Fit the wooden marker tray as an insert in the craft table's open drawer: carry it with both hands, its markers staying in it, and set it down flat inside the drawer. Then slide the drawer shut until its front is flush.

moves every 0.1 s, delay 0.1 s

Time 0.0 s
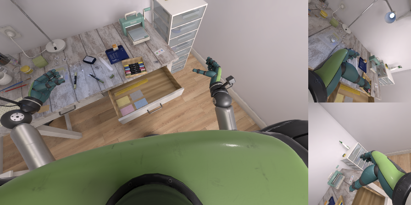C567 R565612354436513576576500565096t515488623i521606624m504606625r487607622l472604602e583625219 L386605330567509574573476436096t515512623i521394624m504394625r487393622l472396602e412626209

hold
Lt505497501i501496499m500499500
Lt529479502i504484493m500489498r499496499
Lt553446491i508470481m501475493r497484493l495495497
Lt548419470i511466473m501463484r494474487l489491494
Lt525428464i509478479m501467481r492469478l486486487
Lt501455475m501479482r493476479l487487486
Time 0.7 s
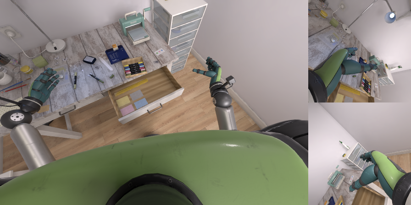C567 R565612354436513576576500565096t515488623i521606624m504606625r487607622l472604602e583625219 L386605330567509574573476436069t575445607i531362604m505360614r483371612l464389598e412626209

Lt498482487i502494493m501489487l490491489
Lt494491495i501495493
Ll496497494
Rt505503501i501504499m500501500 Li500497496
Rt529521502i504516492m500511498r499504499
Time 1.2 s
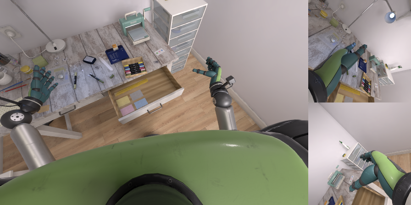C567 R565612354436513576576500565096t515488623i521606624m504606625r487607622l472604602e583625219 L386605330567509574573476436047t570413587i534357597m506346602r477352594l452378585e412626209

Rt553554491i508528483m501527492r497517493l495505497
Rt548581470i511533475m501538482r493530483l488512490
Rt525572464m502537475r492531478l484516484
Rt501545475i505511487r493521481l486514484
Rt498518487i502506492r496511488l490509488
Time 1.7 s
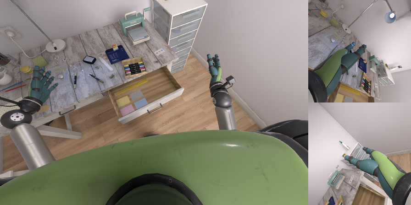C567 R565612354436513576576500565058t575574595i533642599m505653603r479641602l458617592e583625219 L386605330567509574573476436047t568413587i534355595m506346602r477352594l451378585e412626209

Rt494509495l495505492
hold
R496500502499500500500t497503499l499501498 L503500502
R489501504498499500500 L507501506499500499500
R478502509496497501500 L515503514497500499500
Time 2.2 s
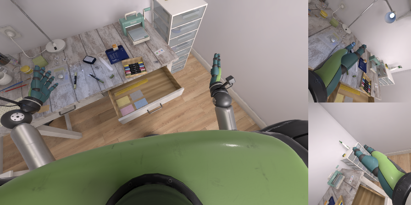C567 R564612355436513575576501565048t569587587i534645595m506657598r477648593l452622584e583625220 L387605330567510574573476436047t568413587i534355595m506346602r477352594l451378585e412626210

R467503514493496502500 L524504521495501498500
R458504517491495502500 L531506526493501498500
R454504519490494502500e492509534 L532507528493501498500
R454505519490494501500e498506538 L533507529493501497500
R455506520490494501500 L533507530492501497500
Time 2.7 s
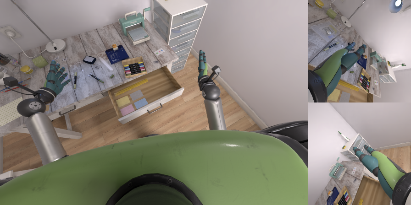C567 R543614363429521567570513570048t569588587i534645595m506657598r477648593l451622584e576631237 L402608342568514571571466438047t568413587i534355595m506346602r477352594l451378585e415629222

R455505520490493502500e494503542 L532508529492501497500
R454506521489493503500e498500546 L533509530492501497500
R457507521488493502500 L533509530491501497500
R456506521488493502500e486497545 L531509530491501497500
R455506521488492502500e493493548 L531510530491502497500e499495530
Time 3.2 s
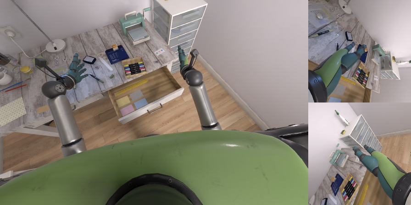C567 R521618372421530554561528574048t569588587i534645595m506657598r477648594l451622584e572632255 L418612357571520568568454443047t568413587i534355595m506346602r477352594l451378585e421630236

R456507522487492502500e492490548 L532511531491502497500e497493530
R457508523486492503500e492486550 L531513531490501497500e496491531
R457509524486491503500e490482550 L531514532489501496500e498490533
R460511524486491503500e487480547 L529515531489502496500e495487533
R461511523485491503500e488476546 L528515530490502496500e497486533
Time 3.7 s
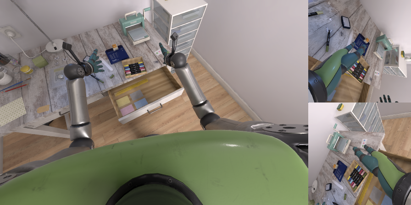C567 R496622384413536533548549573048t569588587i534645595m506657598r477648594l451622584e567625281 L435619373574528561563440451047t568413587i534355595m506346602r477352594l451378585e421627253

R463511522485491503500e490472546 L525516528489501497500e498485533
R468512522485491503500e490469545 L524516527489501497500e498483533
R472512521486492503500e488468540 L521516525490501496500e499483531
R477511519488493502500e484471532 L516515521491501496500e498483526
R484509513491494501500 L511511514493501498500e497486519
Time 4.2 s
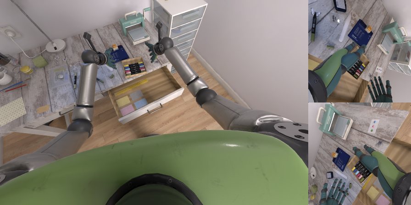C567 R477629395407537508533571563048t569588587i534645595m506657598r477648594l451622584e561610305 L449628388578533553557427462047t568413587i534355595m506346602r477352594l451378585e420618271

R490506508494496501500 L506507509495501499500e496489513
R495504504 L503504505e497494507
R498501501499500500500
hold
L500499500500500500500
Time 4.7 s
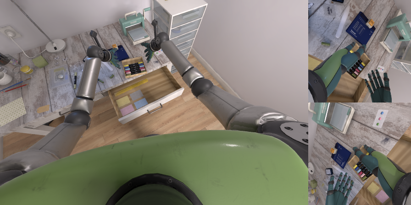C567 R472632398407536498528577557048t569588587i534645595m506657598r477648594l451622584e555604312 L453632393579535550555423467047t568413587i534355595m506346602r477352594l451378585e419613277

L500500500
R500503499 L501503499
R499508497 L503509497
R497514494 L504516496
R496520493 L504522496
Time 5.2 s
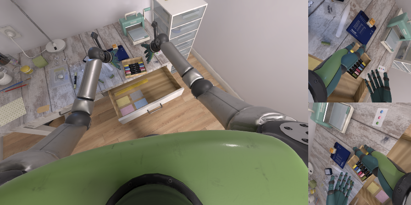C567 R471634398407536498528577557048t569588587i534645595m506657598r477648594l451622584e554605311 L454634392579535550555423467047t568413587i534355595m506346602r477352594l451378585e419614277

R496522494 L505525497e501504495
R495521496 L506522500e496499499
R494516497 L506516501e496498501
R493511498 L506511502
R494505499 L506505502m500496495
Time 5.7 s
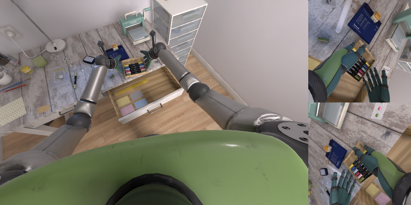C567 R469644395407535498528577557048t569588587i534645595m506657598r477648594l451622584e552608308 L457645391579535550555423467047t568413587i534355595m506346601r477352594l451378585e419615275

R493503498i500501498r500499501 L508503502i500499499m500497496l500498497
R492503498i500497503m500495506r501495506 L509503502i500503504r500505506
R492503498m499500500r500498502 L508503502e500498503
R492502497r499499501 L507502502r498501501e498498502
Ri500501499 Lr498500500
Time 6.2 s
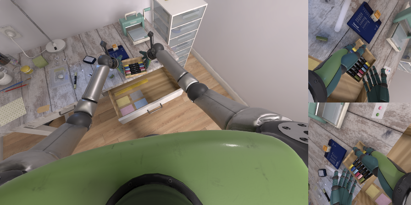C567 R467645395408538499531576557045t569588587i534639601m506657597r478648593l451624582e550607308 L458646392578538550557424468048t568413587i534357598m506342597r479352594l451376582e419615276

Ri500501498m500499501 Li500501501
Ri500501499 Lm500501501
Li500502502
Ri500501499 Li499503503
R495500498 L505500501i499503503
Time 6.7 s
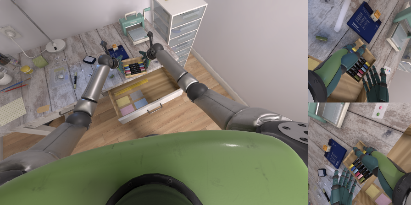C567 R467645395408538499531576558046t569588587i534640601m506658596r478649592l451625581e550607308 L458646392578538549557424468046t568413587i534360601m506342596r479351592l451375581e419614277

R495498498 L505498501i499504504
R495493498 L506493500i500505504
R496487497 L506487499i500505504
R496482495 L507483498i499505504
R497481493i500504495 L508481497i499507505
R498483493t499500500i500503496m500498503r500497504l500498503 L508483496i499508506
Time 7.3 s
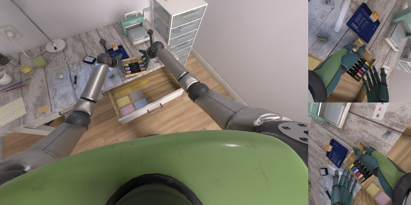C567 R467641394407538499530576557046t569588587i534640601m506658596r477649591l451625580e551608308 L459642392578538549557424468043t568413587i533368607m506342596r477351592l451375580e418614276

R498487493t498502499i500501498m500496505r500496506l500497504 L508487496i499510506
R496492495t496503499i500499501m500495507r501494508l500496505 L507492497i498511506
Rt496503499m500495507 Li498511505
R495497497t496502499l501496505 Li498512505
Rt497502499r500496505 Li499512504
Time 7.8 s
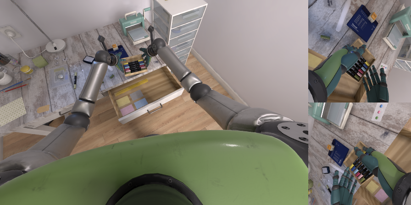C567 R468636392408538499531576558041t565591585i533638603m506657598r477648594l451624581e554608308 L460637389578538549557424468034t568413587i530385617m505342595r477350591l451375580e417614275

Rt497502499m500497504r500496505 Li499512504
R494499498t497502499l500496505 Li498512503
Li498512502
Li498511501
Li499511500
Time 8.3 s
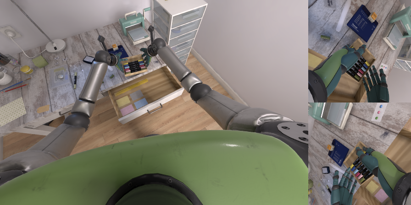C567 R468636392408538499531576558039t561593584i533638603m506656599r477648594l451624582e554608308 L460637389578538549557424468025t568413587i527403623m505342595r477350591l450375580e417614275

Ri500501498m500497503 Li499511500
Li499511499
Li498511499
R495498496 L507497500i498511498
R499498493i501502497m500499501 L511497498i499511498
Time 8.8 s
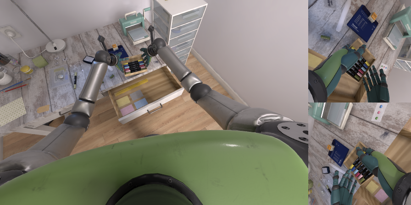C567 R468636392408538499531576558037t560593584i533637604m506655600r477647595l451623583e554608308 L460637389578538549557424468016t568413587i525422622m505341595r477350591l450375580e417614275

R505498489 L517498493i499510497
R514498483 L527498487i499510496
R522497478e529512484 L535497481i500499500m500502503r500502503l500502503
R529498473 L542497476501500497500t499499499m500503505r500503504e509511487
R533498470499497503500 L545497473501498497500t497497499i500497502m500505507r500504506l501503505e504509488
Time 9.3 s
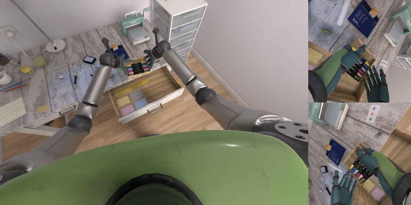C567 R476635386408538500531576558037t560593584i533636605m506655600r477647595l451623583e563612303 L468637384578538549557424468009t568413587i523436618m505341595r477350591l450375579e420618272

R535499469499495503500l501496504 L547498471501497497500t495496498i500502500m501506508r501506508l501504506e506509488
R535500470499494504500 L547500471502496496500t495496498e508508490
R534502471499492504500l501496505 L548502472502494496500t496497499i500503499e518511488
R531506473498489503500l501495506 L546506473501492496500t497498499i499503499e529515484
R529515475498488503500m499499501l501494507 L544514475501490496500m500504505r500504505e535517480
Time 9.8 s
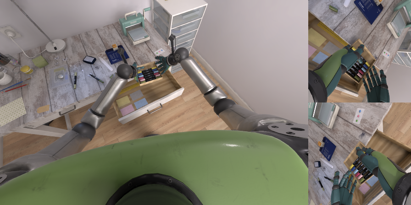C567 R499636371408538491526575560037t560594584i533636605m506655600r477647595l452623583e588615289 L491638367573538557560424474004t562408585i524435619m505343597r477351593l451375581e427624264

R522526479498490504500 L537524481502491497500t498499499e532515479
R511538486498494504500l501495506 L526536489502495497500e525512479
R501546492m500499501 L514543497e517509481
R495548495 L507545501502500496500e510506486
R494546496 L506543502e507503492
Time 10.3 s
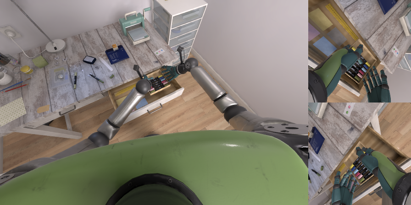C567 R509652364410538481519576562037t560594584i533636605m505655600r477647595l452623584e592616283 L501654360566539564563425480001t560406584i523437619m505343597r477352593l451375581e437629256

R493540496498499503500 L506537503e507502495
R493532496 L506529503l501504505e507501497
R493524496 L506520503i500502499e506501499
R493519496 L506515502e505500500
R493514496 L506510502
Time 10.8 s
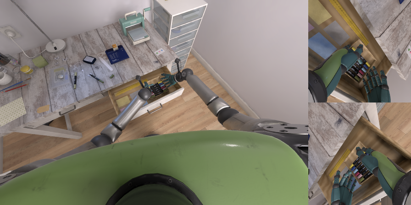C567 R510672364410538480518576563037t560594584i533636605m506655600r477647595l452622584e586620282 L501674360567538564562424480001t560406584i523438618m505343597r477352593l451375580e439630254

R493511496 L506508503i500502499
R493508496r500496504 L506505503i500502499
R493505497m499500499 L505503502i500499500m500503504
R495502498t502498501i500505494m499501499r500498502l500497503 L502502501t503502501i504472506m499502503r499503503l500503504
R498499500t506496502i501508490m500502498r499501499l499500499 L499501499t506504502i508438498m499501501r498501501l500501502
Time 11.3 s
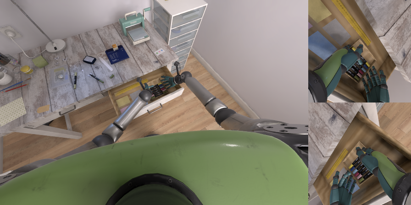C567 R510677365410538480518576563037t560593584i533636605m506655600r478646596l452622584e584621282 L501678360566539564563425481001t560406584i523438618m506343598r479352594l451376581e440630254

R503497502t508495502i501510489r499502498l499502498 L495498497t507505503i510423474m499500499r498500499l499500500
R506495503l499502498 L493497496t506504502r498499499
Rt503498501 L495498497i503476479m500498497
R502499501
hold
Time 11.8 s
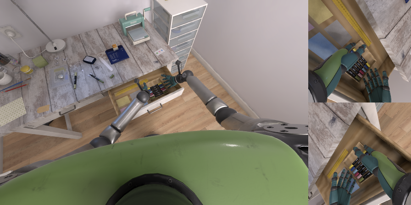C567 R511675365409536479516577562047t568588586i534645595m506656599r477648593l450624581e585620283 L499677358568536564561423479046t568412587i534356595m505346601r477352593l450376581e438630251

hold
R501491500 L499495500
R502480500 L498490500
R503467496 L498482499e493499500
R504458490501499500500 L498475498e492499500
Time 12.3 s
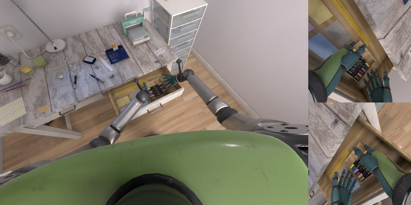C567 R512671365409535479516577561047t569588587i534645595m506656599r477648593l450624582e586619282 L499674358568535564560423479047t569412587i534354594m506345601r477352593l450376581e437630251

R504456481505496498500 L498470497e492499500
R505463472508493495500 L498470496e493499499
R506473464510490494500 L497469496e493499499
R507480459512489494500 L495470495501501500500e491499499
R509489455513489493500 L493469492502503500500e486499496
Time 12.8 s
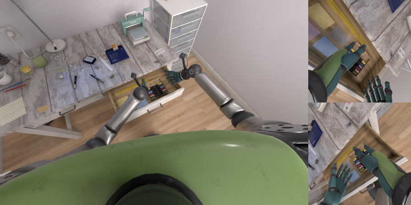C567 R515652353413544476515569570047t569588587i534645595m506656599r477648593l450624582e601615275 L497659357568536565560423479047t569412587i534354594m506345601r477352593l450376581e433630251

R511496455512489493500 L492471489504504500500e482498494
R513503455511488494500 L489472487504505499500
R515508454512488493500 L486472486504506499500
R515513455512489493500 L482474486504506500500
R516516457512489493500 L479476486505506500500
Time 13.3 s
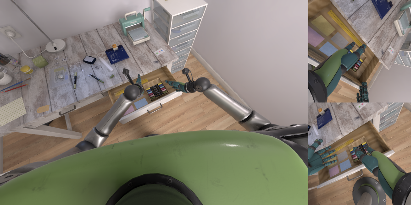C567 R522651329426561471507549587047t569588587i534645595m506656599r477648593l450624582e616607259 L492643351573531561558424470047t569412587i534354594m506345601r477352593l450376581e423629248

R516519461512489493500 L475478485505505500500e465490487
R516524464512489493500 L470479483505505500500
R515530469512489493500 L465481483504506499500
R514534476512489493500 L462483483504506499500
R512539484512490493500 L458486482504505500500e451472474
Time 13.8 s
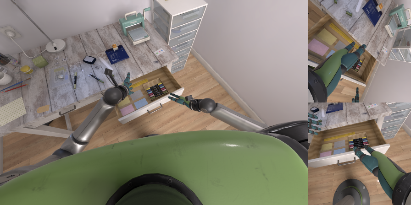C567 R531665307442577474491525596047t569588587i534645595m506656599r477648593l450624582e626598243 L475630341579526555554427457047t569412587i534354594m506345601r477352593l450376581e399621237

R509542490511491494500 L455489481504505500500e450465472
R505541496508492495500 L453491481504505500500e451459469
R502537501506494496500 L453493482504504500500e455454470
R499531505 L455495483503504500500
R497525505 L459497484502503499500
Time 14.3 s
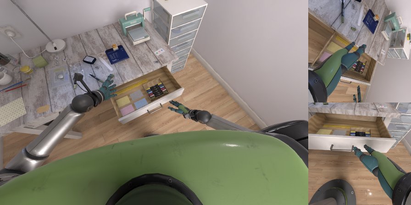C567 R535686304453586480479511597047t569588587i534645595m506656599r477648593l450624582e621604242 L451625331584522550550431448047t569412587i534354594m506345601r477352593l450376581e374598222

R498516505 L470498489502502499500
R499509504 L482499494
R499504502 L491500497501501500500
hold
R500500500
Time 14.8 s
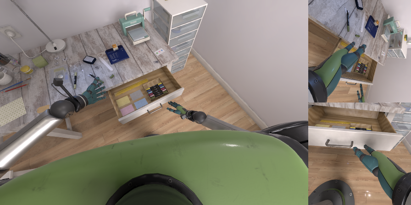C567 R534693306453586480479511597047t569588587i534645595m506656599r477648593l450624582e618607243 L439624326585520548547432444047t569412587i534354594m506345601r477352593l450376581e367586217

hold
R500500501
R498500504
R496500508
R493500513
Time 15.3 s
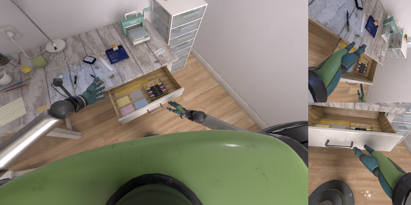C567 R533693307453586480479511597047t569588587i534645595m506656599r477648593l450624582e618607244 L439624326585520548547432444047t569412587i534354594m506345601r477352593l450376581e367586217

R491500517
R488499522
R484499529m501503495
R480499537m502505493
R477499542i501502497m502506492
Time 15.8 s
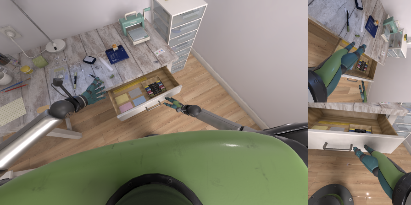C567 R527693318453586481480511597045t569588587i534644595m504653603r477648593l450624582e613612251 L439624327585520548547432444047t569412587i534354594m506345601r477352593l450376581e367586217

R475499546i501502496m503507490 L500500501
R474498547m503507489
R475498547i500501498m503507489e475505541
R475498547m503507488
R475498548m503508487
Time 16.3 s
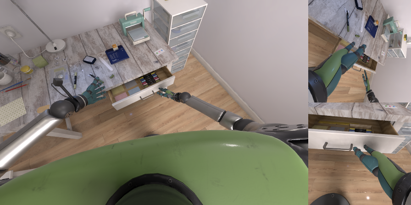C567 R515693341453586480479511597046t569588587i534644596m505654602r477648593l450624582e601617269 L439624327585520548548432444047t569412587i534354594m506345601r477352593l450376581e367586218

R475498547m503508486
R475497547m503508485
R476497547m503509484
R479497541m504509484
R482497535
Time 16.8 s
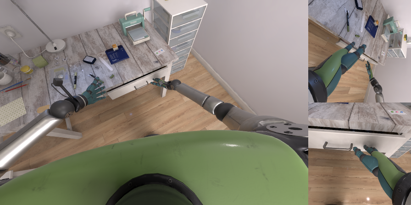C567 R502694365454586479479512597046t569588587i534643597m505655597r477648593l450624582e581617291 L439624327585520548548432444047t569412587i534354594m506345601r477352593l450376581e367586218

R485497528
R489497522
R492497517m503509488
R493496514
R494496513502500501500
